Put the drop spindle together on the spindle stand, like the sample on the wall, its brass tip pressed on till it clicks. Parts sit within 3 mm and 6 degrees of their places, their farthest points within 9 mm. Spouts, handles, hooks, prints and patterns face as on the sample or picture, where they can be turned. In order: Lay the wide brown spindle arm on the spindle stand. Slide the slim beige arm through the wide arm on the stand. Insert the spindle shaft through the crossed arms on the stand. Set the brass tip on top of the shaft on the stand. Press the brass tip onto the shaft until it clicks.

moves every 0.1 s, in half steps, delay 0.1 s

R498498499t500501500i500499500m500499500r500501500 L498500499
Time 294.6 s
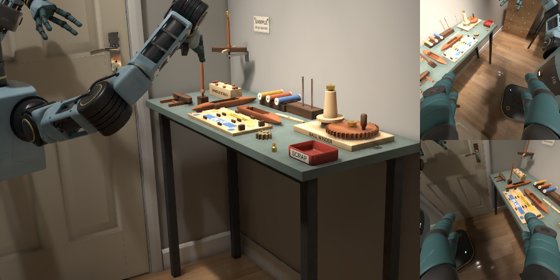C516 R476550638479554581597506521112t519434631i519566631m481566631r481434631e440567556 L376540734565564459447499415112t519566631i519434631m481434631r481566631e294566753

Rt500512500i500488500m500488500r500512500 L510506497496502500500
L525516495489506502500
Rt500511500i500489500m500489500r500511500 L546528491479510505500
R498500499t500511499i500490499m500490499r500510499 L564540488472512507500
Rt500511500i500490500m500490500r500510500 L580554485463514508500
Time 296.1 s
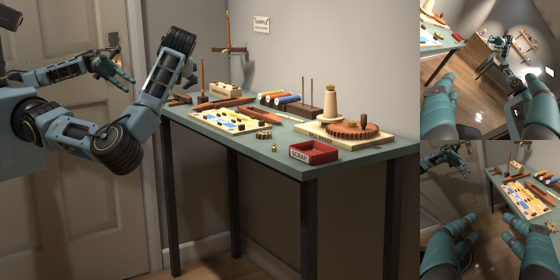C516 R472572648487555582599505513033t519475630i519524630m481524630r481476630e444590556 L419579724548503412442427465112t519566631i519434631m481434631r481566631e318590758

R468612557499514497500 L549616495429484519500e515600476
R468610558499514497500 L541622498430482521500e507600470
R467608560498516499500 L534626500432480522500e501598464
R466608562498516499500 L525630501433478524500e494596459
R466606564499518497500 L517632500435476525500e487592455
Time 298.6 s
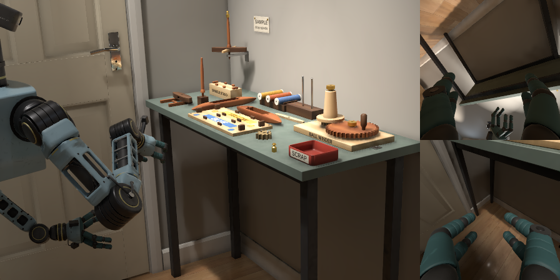C516 R447640700528557577594500466047t519468631i519531631m481531631r481469631e435637587 L400707704598506521484455588112t519566631i519434631m481434631r481566631e294649705

L452546463483490517500
L455544466486492516500
L463534473489494513500
L478520483
hold
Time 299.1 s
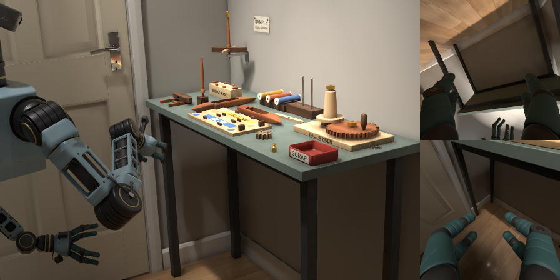C516 R447640700528557577594500466047t519468631i519531631m481531631r481469631e435637587 L390716697595520526483463591112t519566631i519434631m481434631r481566631e289649698

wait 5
R496498499
hold
hold
hold
hold
R499496497 L500496500
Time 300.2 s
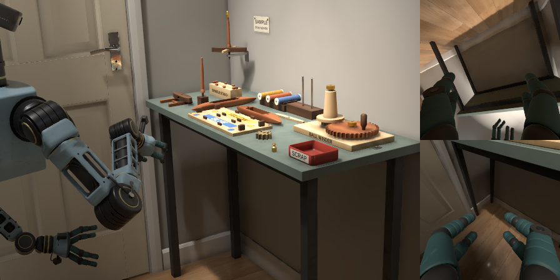C516 R447640700528557577594500466047t519468631i519531631m481531631r481469631e435637587 L390717697594520526483464592112t519566631i519434631m481434631r481566631e289649697

R499490497e501490498 L500492500e502492505
R498482499e501482498 L500482500e503484503
R498472499e500472500 L498472499e503472503
R498464499e500462500 L498464499e502464501
R500454500e500454500 L498454499e500456500
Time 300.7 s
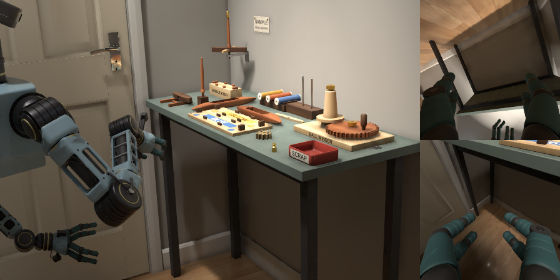C516 R447637700528557577594500466047t519468631i519531631m481531631r481469631e436634587 L390714697594520526483464592112t519566631i519434631m481434631r481566631e289647697

R500446500e502448501 L500446500e498448499
R498436499e503446503 L500438500e494444500
R498434499e503446503 L500434500e492444499
R498438499e501446503 L498440499e496446500
R498444499e500446500 L498446499e500446500
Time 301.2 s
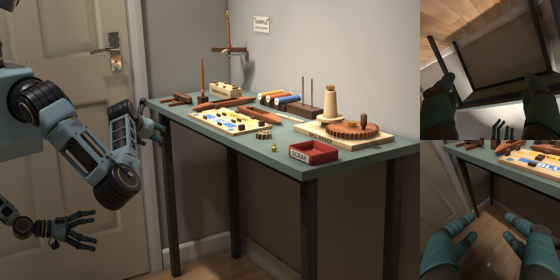C516 R447624700528557577594500466047t519468631i519531631m481531631r481469631e436624587 L390701697594520526483464592112t519566631i519434631m481434631r481566631e288636697

R498444499e500446500 L498444499e500446500
R498444499e500446500 L500444500e500446500
R498446499e501446498 L498446499e502448501
R498446499e501446498 L498446499e502448501
R498448499e499446497 L498448499e502448501
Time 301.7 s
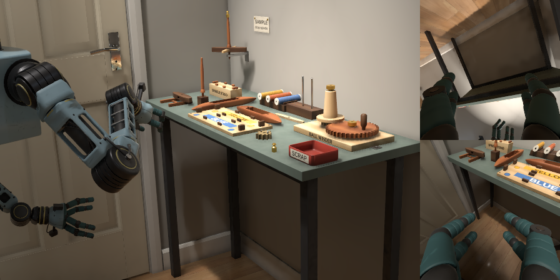C516 R447613700528557577594500466047t519468631i519531631m481531631r481469631e436612587 L390690697594520526483464592112t519566631i519434631m481434631r481566631e288624697

R498446499e500446500 L500446500e500446500
R498446499e498448499 L500448500e503448499
R498444499e500446500 L500444500e500446500
R498446499e498446499 L498446499e500446500
R498444499e500446500 L498444499e500446500
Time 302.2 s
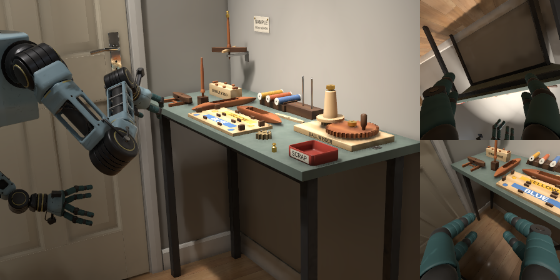C516 R447601700528557577594500466047t519468631i519531631m481531631r481469631e436601587 L390678697594520526483464592112t519566631i519434631m481434631r481566631e288613697

R498446499e501446498 L498446499e500446500
R498444499e500446500 L498444499e500446500
R498442499e500446500 L498444499e500446500
R499444497e499446497 L498446499e502446501
R499446497e499446497 L500446500e503446499
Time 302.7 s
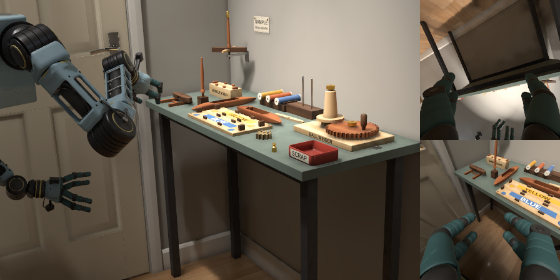C516 R447590700528557577594500466047t519468631i519531631m481531631r481469631e436589587 L390667697594520526483464592112t519566631i519434631m481434631r481566631e288601697

R498446499e499446497 L500446500e503446499
R498444499e500444500 L498444499e500446500
R498444499e500446500 L498444499e500446500
R498444499e500446500 L498444499e500446500
R498442499e500446500 L498444499e500446500
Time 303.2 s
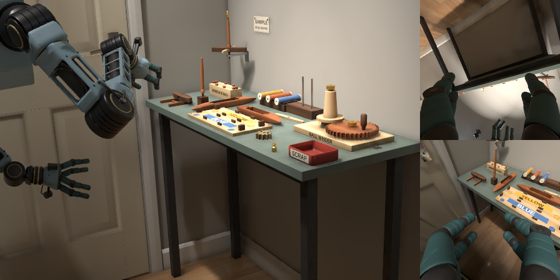C516 R447578700528557577594500466047t519468631i519531631m481531631r481469631e436577587 L390655697594520526483464592112t519566631i519434631m481434631r481566631e288589697

R498444499e501446498 L499446497e502446501
R498444499e501446498 L499446497e500446500
R498448499e501446498 L500446500e502448501
R498450499e499448497 L498448499e503448499
R498454499e497448497 L498454499e506450500
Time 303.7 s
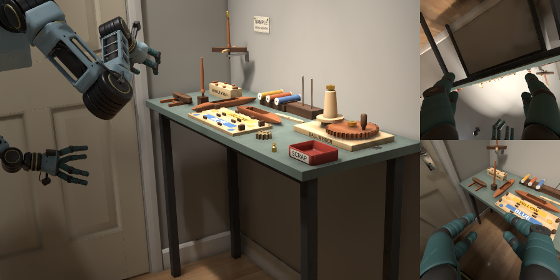C516 R447567700528557577594500466047t519468631i519531631m481531631r481469631e436566587 L390644697594520526483464592112t519566631i519434631m481434631r481566631e288578697

R498462499e496454494 L498462499e509456499
R499472497e497466497 L498472499e509468499
R499482497e499480497 L500482500e504480500
Le500492500
hold
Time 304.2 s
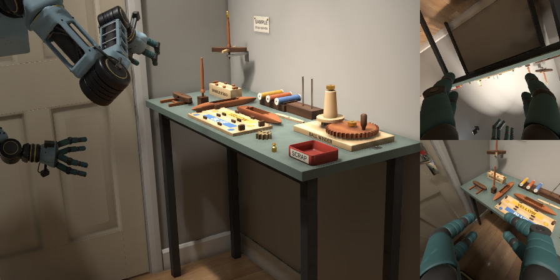C516 R447560700528557577594500466047t519468631i519531631m481531631r481469631e435557587 L390637697594520526483464592112t519566631i519434631m481434631r481566631e289569697

hold
hold
B502500501
B507499506
B516498513
B525497520
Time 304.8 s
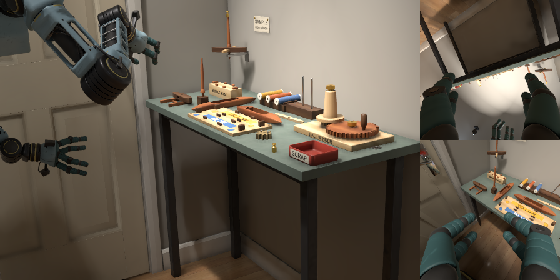C516 R447560701528557577594500466047t519468631i519531631m481531631r481469631e437557588 L390637698594520526482464591112t519566631i519434631m481434631r481566631e290569698

B534496526
B542495532
B548495537
B553495541
B557495544
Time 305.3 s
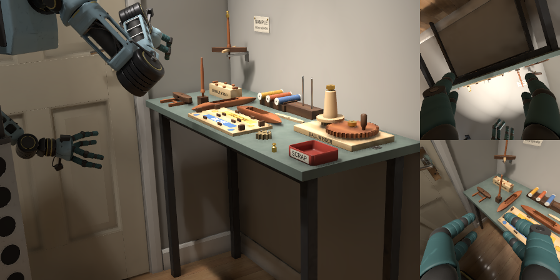C516 R456560724519557580597500476047t519468631i519531631m481531631r481469631e457557610 L399637714591520536473464589112t519566631i519434631m481434631r481566631e299569704

B560495547
B562495548
L498500499 B562494548
B560494547
B558495546
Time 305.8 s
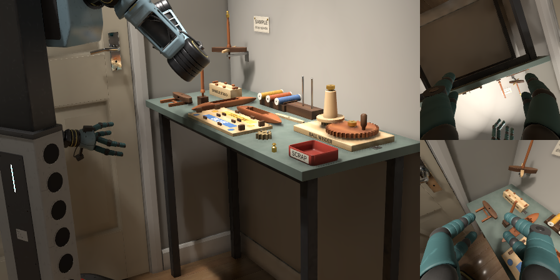C516 R464560764505557582600500494047t519468631i519531631m481531631r481469631e485557652 L410637745583520552457464583112t519566631i519434631m481434631r481566631e312569717

B554495543
B549495538
B543496533
B536497528
B527497522
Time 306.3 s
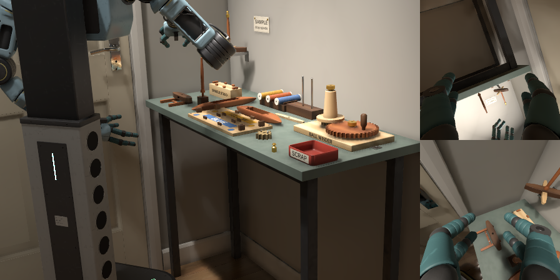C516 R464560800492558581600500509047t519468631i519531631m481531631r481469631e502557692 L414637772574521564445464575112t519566631i519434631m481434631r481566631e322569729

B519497515
B510499508
hold
hold
hold
